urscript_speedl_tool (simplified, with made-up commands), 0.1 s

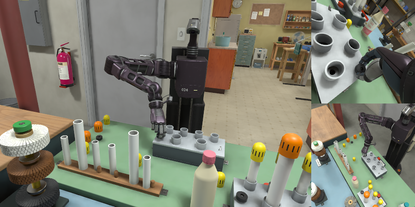R 37 470 808, 0 100 0, 21 0 -98, 24, tips 11 20 104, 20 56 105, 5 57 105, -9 34 54, -18 33 48. Base. Camera 1451, 1 37 93, 100 -3 0

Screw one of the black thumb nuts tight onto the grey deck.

speedl(in_tool([0.000, 0.000, 0.000, 0.04, -0.02, 0.67]), a=5)
rq_move(229)
set_thumb([0.000, 0.000, 0.000])
set_index([0.000, 0.000, 0.000])
set_middle([-0.002, -0.009, -0.006])
set_ring([0.000, 0.000, -0.015])
set_little([0.004, 0.003, -0.012])
set_base([0.000, 0.000, 0.00])
